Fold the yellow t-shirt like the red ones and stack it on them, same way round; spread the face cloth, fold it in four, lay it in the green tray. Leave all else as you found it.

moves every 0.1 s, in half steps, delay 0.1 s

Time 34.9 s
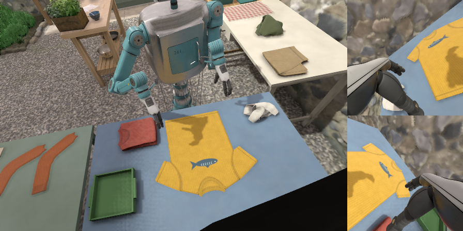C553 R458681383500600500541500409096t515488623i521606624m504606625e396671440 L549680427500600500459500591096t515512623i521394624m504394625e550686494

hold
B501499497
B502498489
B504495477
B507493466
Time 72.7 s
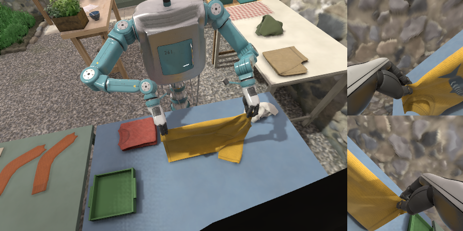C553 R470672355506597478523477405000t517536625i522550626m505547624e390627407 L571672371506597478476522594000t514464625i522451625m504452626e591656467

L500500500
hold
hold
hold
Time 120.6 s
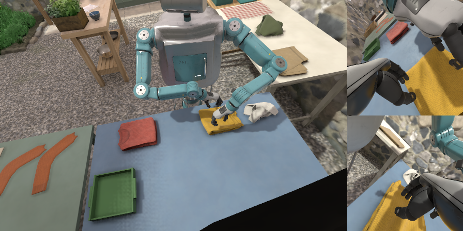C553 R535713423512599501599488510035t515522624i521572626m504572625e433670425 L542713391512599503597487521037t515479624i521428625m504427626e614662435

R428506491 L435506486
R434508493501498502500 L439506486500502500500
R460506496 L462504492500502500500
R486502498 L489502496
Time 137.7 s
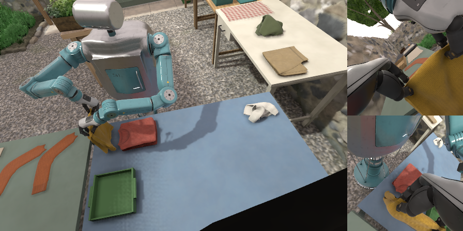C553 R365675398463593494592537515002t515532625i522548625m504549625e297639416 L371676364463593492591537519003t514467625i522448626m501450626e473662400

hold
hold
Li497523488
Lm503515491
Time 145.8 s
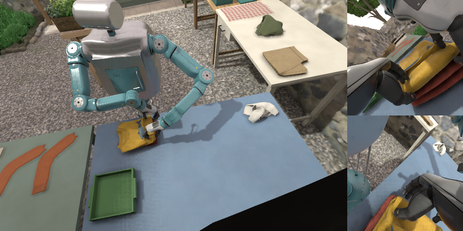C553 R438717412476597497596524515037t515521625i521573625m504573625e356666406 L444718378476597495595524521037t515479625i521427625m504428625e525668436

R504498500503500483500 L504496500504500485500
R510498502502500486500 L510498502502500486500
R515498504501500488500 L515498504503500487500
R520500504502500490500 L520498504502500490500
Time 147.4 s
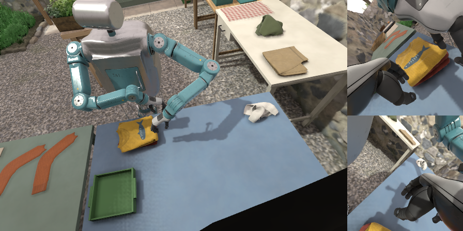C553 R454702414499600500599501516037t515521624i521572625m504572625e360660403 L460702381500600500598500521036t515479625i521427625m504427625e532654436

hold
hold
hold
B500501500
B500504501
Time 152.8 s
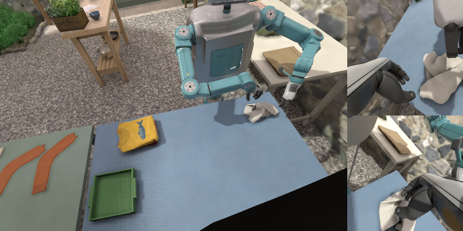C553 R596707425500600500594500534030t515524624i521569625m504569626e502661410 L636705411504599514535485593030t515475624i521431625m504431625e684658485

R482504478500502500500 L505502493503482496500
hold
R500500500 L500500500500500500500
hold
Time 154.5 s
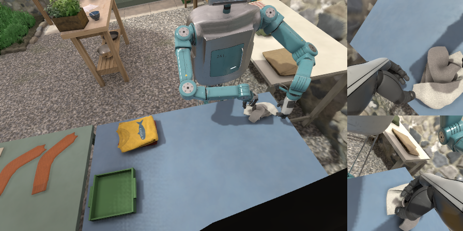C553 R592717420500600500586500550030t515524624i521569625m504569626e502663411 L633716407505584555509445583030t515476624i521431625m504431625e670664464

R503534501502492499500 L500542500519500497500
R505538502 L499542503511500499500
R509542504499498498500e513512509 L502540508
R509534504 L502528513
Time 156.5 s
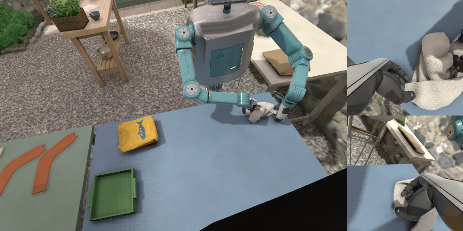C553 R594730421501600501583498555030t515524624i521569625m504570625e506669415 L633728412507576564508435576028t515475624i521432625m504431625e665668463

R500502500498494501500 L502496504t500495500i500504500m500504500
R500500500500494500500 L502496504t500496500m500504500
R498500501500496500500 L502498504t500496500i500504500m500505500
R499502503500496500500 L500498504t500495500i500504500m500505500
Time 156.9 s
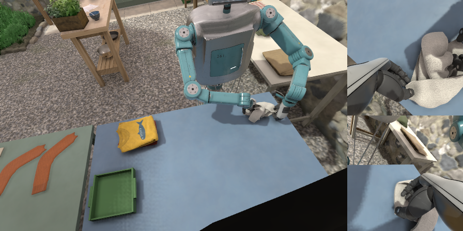C553 R594730421501600501581499558030t515524624i521569625m504570625e507669415 L633727412507576564508435576016t515468625i521437625m504437625e666668464

R501502502500494500500 L500496504i500504500m500505500
R501500502500494500500 L501498502t500495500i500504500m500505500
R500500500500494500500 Lt499495500i500504500m500505500
R498502501 Lt499495500i500504500m500505500
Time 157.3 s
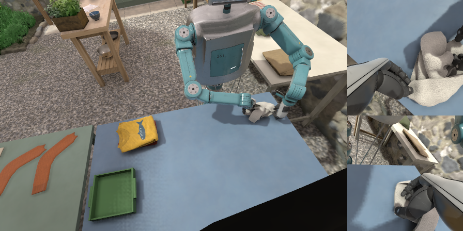C553 R594730421501600500579499561030t515524624i521569625m504570625e508669415 L634727413507576564508435576006t516463625i521441625m504443625e667668464

R498502501500496500500 Lt500495500i500504500m500505500
R498502501501494502500 Lt500493500i500505500m500505500
R500500500501494502500 Li500506499m500506499
Rm500500501 Lt500497499i500508499m500507499
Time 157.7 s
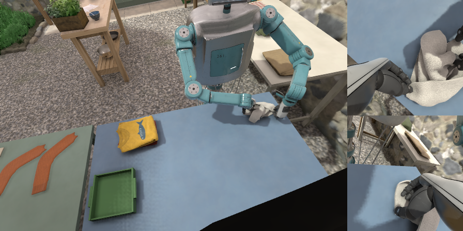C553 R594731421500600501577499564030t515524624i521569625m504570625e509669415 L634727413507576564508435576001t515461626i521444626m504447626e666668464

Li500508498
Lt500484495i499508497m500505497
R500502500 Lt502469490i498514494m501507495
Lt504458482i497521489m501511493
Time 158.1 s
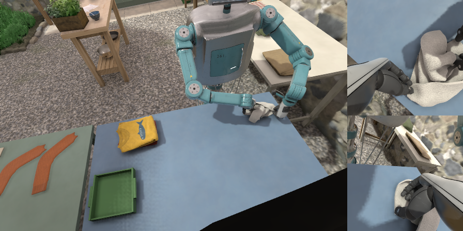C553 R594731421500600501576499565030t515524624i521569625m504569626e509669415 L634727413507576564508435576000t515462626i522446626m504450626e666668464

Lt505458480i497525488m501513493
Lt504459480m500513493
R500502500 Lm499508495
Li497526487
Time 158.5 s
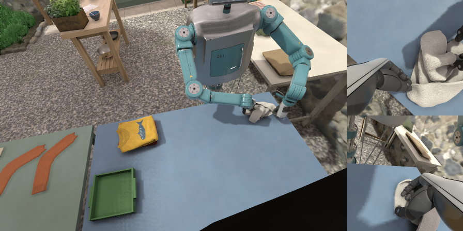C553 R594731421500600501576499565030t515524624i521569625m504569626e509669415 L634727413507576564508435576000t515455625i522444627m506455624e666668464

Lt505466482
hold
Ri500500501
hold
R500504500i500501501
Rt499500501i500501500
R500504500
R500506500m500500499
hold
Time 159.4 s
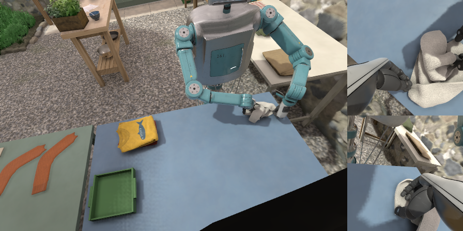C553 R594731421500600501576499565030t515524625i521569626m504569625e509669415 L634727413507576564508435576000t514453624i522450625m505454624e666668464

hold
hold
Rm500500501
Rt499500499i500502500
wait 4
Rt500504500i500496500m500495500
R502504504
R505506506t500504500i500495500m500495500
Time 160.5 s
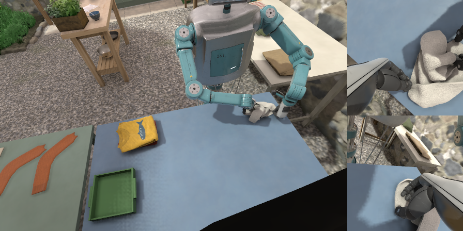C553 R594731421500600501576499565027t515526624i521568625m504567625e509669415 L634727413507576564508435576000t514453624i522450625m505454624e666668464

R505506506500500500500t500504500i500495500m500495500
R505506506t500504500i500496500m500495500
R508506507t500504500i500496500m500496500
R508506507t500504500i500496500m500496500
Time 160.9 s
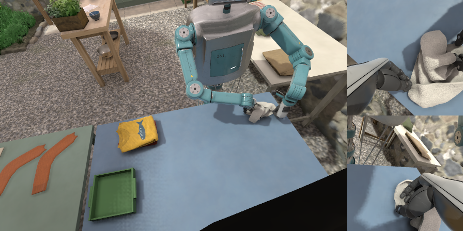C553 R595731422501600501576499565017t515529624i521561625m504560625e510669416 L634727413507576564508435576000t514453624i522450625m505454624e666668464

R506504508t500505500i500496500m500496500
R505506506t500505500i500497501m500496501
Rt501506500i500497501m500496501
R501504502t501506500i500496501m500496501
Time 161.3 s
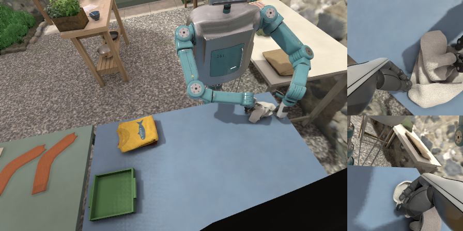C553 R597731423500600501576499565007t515533625i521555625m504554625e511669416 L634727413507576564508435576000t514453624i522450625m505454624e666668464

Rt500506500i500495500m500495500
Rt500507500i500494499m500494500
Rt500508499i500494498
Rt501509497i500494498m500498499
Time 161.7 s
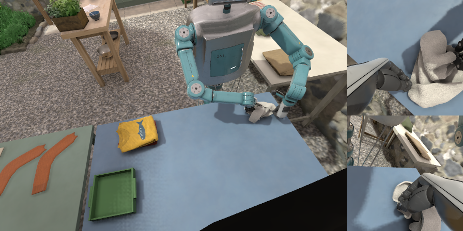C553 R597731424501600501576499565000t515536626i521552626m504549626e512669416 L634727413507576564508435576000t514453624i522450625m505454624e666668464

Rt502522491i498485494m501494496
Rt504533484i497478489m501491494
Rt505536482i497474487m501490494
Rt505532484
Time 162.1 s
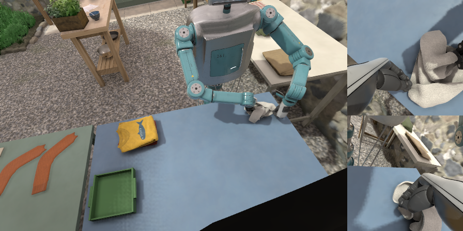C553 R597731424500600501576499565000t514544623i520548625m505546624e512669416 L634727413507576564508435576000t514453624i522450625m505454624e666668464

Ri497479489
hold
hold
R498490501498502501500 L500486500496500500500
R498476501498506501500 L503472501489500501500
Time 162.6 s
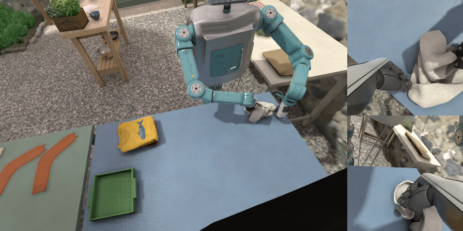C553 R597731424500600501576499565000t513547623i522546624m503546624e512669416 L634727413507576564508435576000t514453624i522450625m505454624e666668464

R495462498500512500500 L504462503483502502500e530482521
R494454496500516500500 L503458505481504503500
R493456495500516500500m502491495 L502460504483504502500
R492464497500516500500 L504468503486502503500
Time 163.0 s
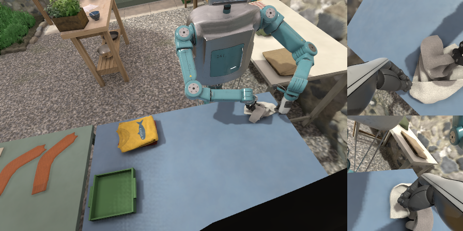C553 R595724423500600500581500559000t513547623i522546624m503546624e508667413 L634719413507583555510444583000t514453624i522450625m505454624e672665468

R491470496500514500500 L504472503486502503500
R492474497500512500500m501490495 L504476503487502502500t501504500i499499500m500496501
R495484498500508500500t502498501i499502500m500503501 L503484501
Rt502496502i499503501m500504501 L500494500498500501500
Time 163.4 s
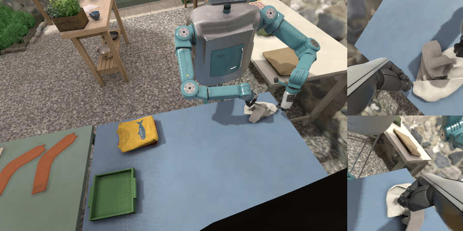C553 R594717423500600500587500550000t513547623i522546624m504546624e503664412 L635713413506589546512454588000t514453624i522448626m505453624e676662473

Rt501495501i500503501m499505501 Lt502484493i499514495m500503499
Rt501506497i500494498m499500500 L500502500
R500500500t500501499i500496499m499501501 Lt501493497i499507498m499499501
Rt500499500i500498500 Lt500502500i499501499m499496502
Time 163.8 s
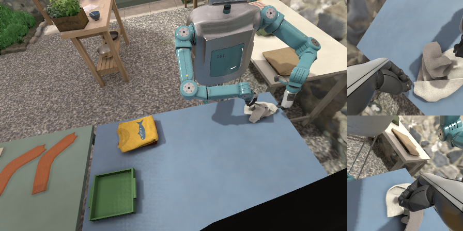C553 R593716423500600500587500549000t514545623i522551626m503549625e503664411 L635713413506589545512455588000t515453623i523448626m504454623e677662473

Rt500498500m500502501 Lt500503500i499500500m499495502
R500498500 Lt500501499m499496502
Lt500499499i499502499
hold
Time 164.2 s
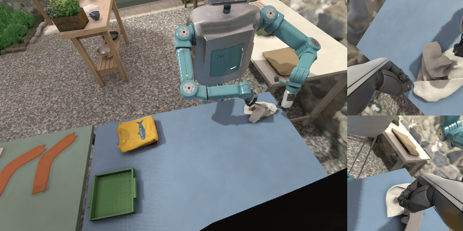C553 R593716423500600500587500549000t514545623i523551626m503549625e503664411 L635713413506589545512455588000t515456623i522447626m503451624e676662473

hold
Ri500499500m499501500 L497494504506494499500t501499499
R503502501t500492501i501507501m499508501 L496490506511486499500t501508501i501494501m499492501
R504502503502498499500t500477502i501521503m498521502 L495488507513484500500t500524502i501483502m498478502
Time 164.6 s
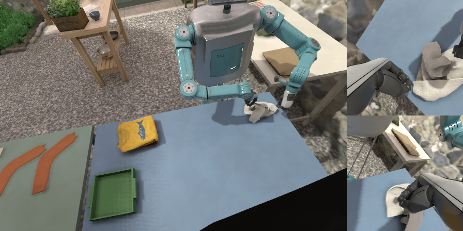C553 R594716423500600500587500549000t513543623i523552626m502552626e503664411 L634712414504587549508451587000t514457623i522446626m503448626e676662472

Rt500470501i500529500m500524501 L496490504515484499500t501532501i502470501m500469501
R502500504500498500500t500476500i500524500m501522499 L496498497515486499500t500528499i499477499m501478499
R502502504500496500500i499516498 L499508489513488500500t500516499i499484498m502485498
Rt501495500i499506498m501506499 L499514485513488500500
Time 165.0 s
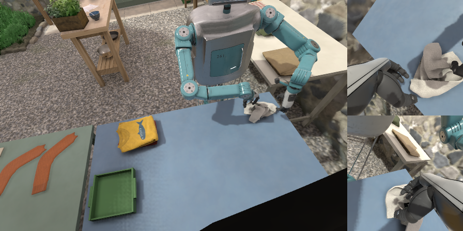C553 R594716423500600500586500550048t513515624i523578627m503577626e503664412 L633711415499582557499443582052t515487624i523420626m503420626e674662469

R503502501500498500500 L499516485515488499500
R503502501500496500500m501501500 L499522485518490500500i499499500
R503502501502494499500m501500500 L499530485519492502500t500499501i499500500m501500500
Rt501501500i499499499 L499534489515496504500
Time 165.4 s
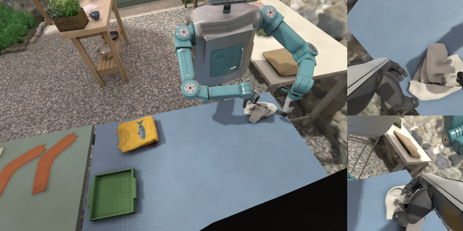C553 R595717424500600501585499553054t514512624i522581626m504581626e504664412 L633714412494574567493433574061t515492624i522415626m503415625e669663463

R503502501500496500500 L501534497510498502500
R503502501499494498500 L500530504504500500500
R503502501501494497500 L498524510502500499500
R503502501502496499500 L497516517
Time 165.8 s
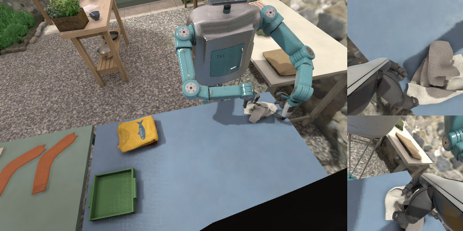C553 R595717424502600501583498556053t515513624i521580625m504581626e505664412 L633721412492569572493428569060t515490625i521415626m504415625e665665460

R503502501500496500500 L497510526
R504502503500494500500 L497504530
R504502503500494500500 L496500531
R503504501500496500500 L496500531
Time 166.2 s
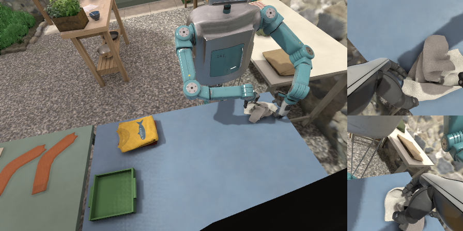C553 R596717424502600502581498559053t515513624i521580625m504581626e506665412 L632723417492570571493428569060t515490625i521415626m504415625e667667464

R503504501502496499500 L496500529
R503502501502494499500 L498500528
R503502501 L496500524
R500502500500498500500 L498500514
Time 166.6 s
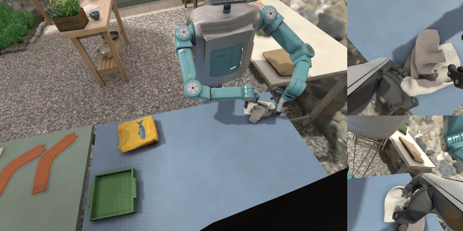C553 R596718424502600502578497562053t515513624i521580625m504581626e508665413 L631723423492570571493428569060t515490625i521415626m504415625e670668468

R500500500 L498500505
hold
hold
L499500503493500499500
L500502504484500499500
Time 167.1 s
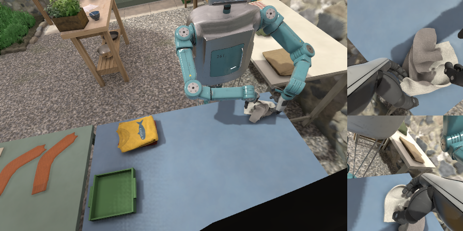C553 R597718424502600502578497562053t515513624i521580625m504581626e508665413 L631723425492570571493428569060t515490625i521415626m504415625e670668470

L499502507481500498500
L499502507481500498500
L499504507477500498500
L498504510471500496500e525492541
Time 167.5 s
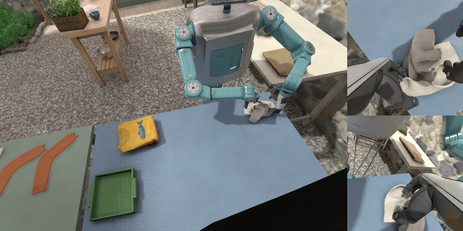C553 R597718424502600502578497562053t515513624i521580625m504581626e508665413 L631724426493578562492438578060t515490625i521415626m504415625e674668475

L499504512467500496500
L499504512470500497500
L498502505481500498500
hold
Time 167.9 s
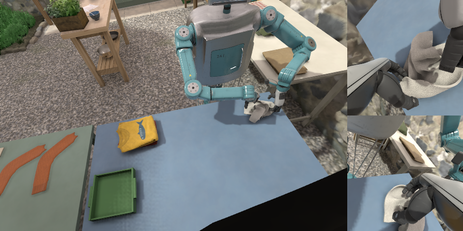C553 R597718424502600502578497562053t515513624i521580625m504581626e508665413 L631725427495590543491457590060t515490625i521415626m504415625e679667484

L500502500
hold
Lt501499500i500502500m500503500
Lt501497500i500504500m500505500
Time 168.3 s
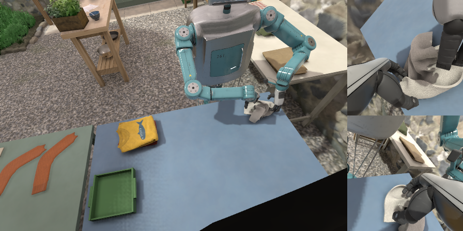C553 R597718424502600502578497562053t515513624i521580625m504581626e508665413 L631725427496591540491459591060t515490625i521415626m504415625e679667485

L499502498i500504500m500505500
L500502496t500497500i500505500m500505500
L500500496t500497500i500505500m500505500
L500500496t500497500i500505500m500505500
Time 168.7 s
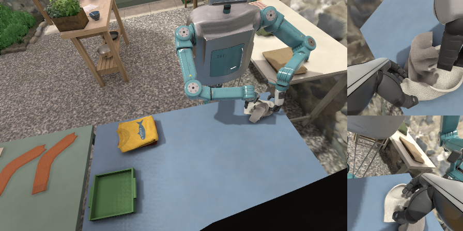C553 R597718424502600502578497562053t515513624i521580625m504581626e508665413 L631725426496591540490459591050t515487625i521422626m504422625e679667485

L500502496t500496500i500506500m500505500
L500502496t500496500i500506500m500505500
L500500496t500495500i500506500m500505500
L500500496t500495500i500506500m500505500
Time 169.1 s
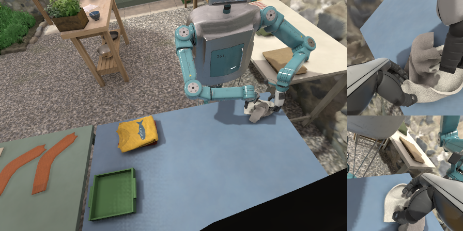C553 R597718424502600502578497562053t515513624i521580625m504581626e508665413 L631726426496591540491459591040t515483625i521428626m504428625e678667484

L502502495t500495500i500506500m500505500
L502502495t500494500i500506500m500505500
L500500496t500494500i500506500m500505500
L500500496t500494500i500506500m500505500
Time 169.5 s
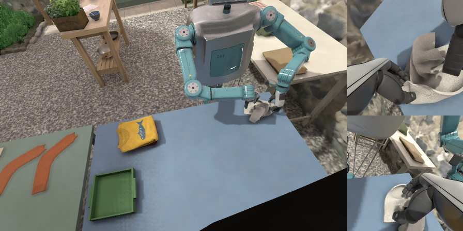C553 R597718424502600502578497562053t515513624i521580625m504581626e508665413 L631726424496591540491459591027t516477625i521435626m504434625e678667484

L500502496t500493500i500506500m500505500
L500502496t500493500i500507500m500505500
L500500496t499494500i500507500m500505500
L500500496t499493499i500507499m500505499
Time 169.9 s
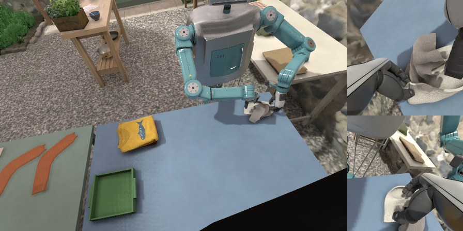C553 R597718424502600502578497562053t515513624i521580625m504581626e508665413 L631726423496591540491459591013t516469625i521443626m504440626e678667483

L502502495t500493499i500508499m500506500
L502502495t500493499i500507499m500505500
Lt500495499i500508498m500505500
L500500496t500497499i500504499m500506499
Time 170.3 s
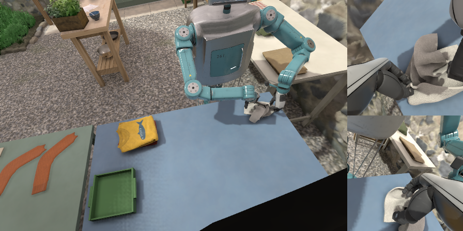C553 R597718424502600502578497562053t515513624i521580625m504581626e508665413 L631726422496591541490459591006t515467625i522447626m504445626e677668482

L500500496t500497499m500507499
L500500496i499503499m500507499
Lt500491498i499506498m500502499
Lt501482495i498511496m500504497
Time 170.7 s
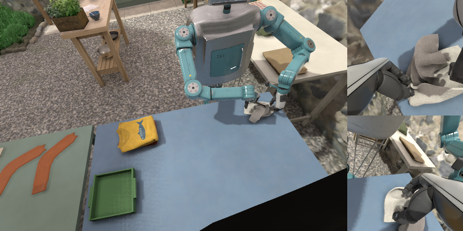C553 R597718424502600502578497562053t515513624i521580625m504581626e508665413 L631726422496591540491459591005t515469626i522448626m504450627e677668482

Lt502475491i498516493m500506495
L500502500t503473490i498517492m501508495
hold
Lt503475491
hold
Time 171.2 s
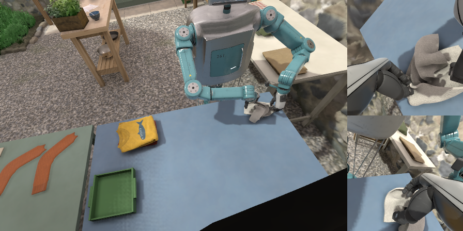C553 R597718424502600502578497562053t515513624i521580625m504581626e508665413 L631727422496591540491459591003t515466625i522449626m505449625e677668482

R500502500500498500500
R504514503498494501500
R504524504498490501500
R506530504498488501500
R506530504498488501500
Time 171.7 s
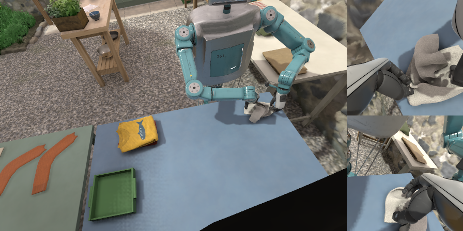C553 R597721425502600502575498566053t515513624i521580625m504581626e510666413 L631727422496591540490459591002t515466625i522449626m505449625e677668482

R504528503
R501526502
R500524500499498498500
R500522500
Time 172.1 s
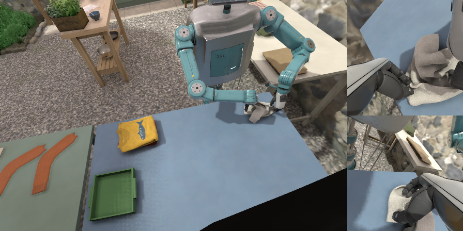C553 R598727425501600501572498570053t515513624i521580625m504581626e513668415 L631727422496591540490459591002t515466625i522449626m505449625e677668482

R500514500500500500500
hold
hold
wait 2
R500504500
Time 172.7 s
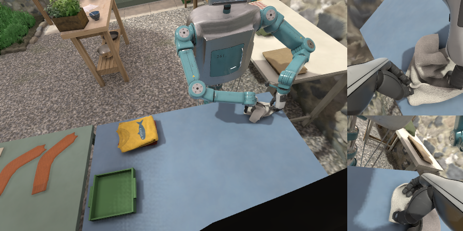C553 R598730425501600501571498570053t515513624i521580625m504581626e513670416 L631727422496591540490459591002t515466625i522449626m505449625e677668482

R500506500
R500506500
R500506500
R500506500
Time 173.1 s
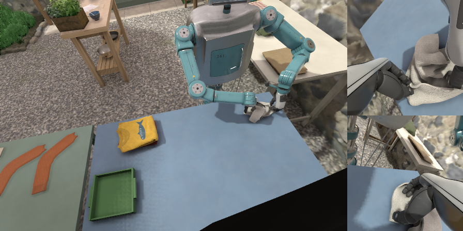C553 R598731425502600501571498570053t515513624i521580625m504580625e514670417 L631727422496591540490459591002t515466625i522449626m505449625e677668482

R500506500
R500508500
Rt500501501
hold
Rt500502501
Rt500502500i500501501m500501500
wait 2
Ri500499500
Rt500505499i500495499m500495500
hold
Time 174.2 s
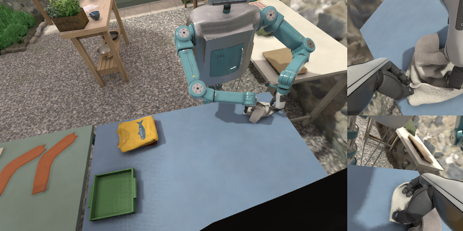C553 R598731425501600501571498570053t515513625i521580626m504580625e514670417 L631727422496591540490459591002t515466625i522449626m505449625e677668482

Rt500505500i500495500
Rt500504500i500496500m500496500
Rt500504500i500496500m500496500
Rt500505500i500495500m500496500
Ri500495500m500496500
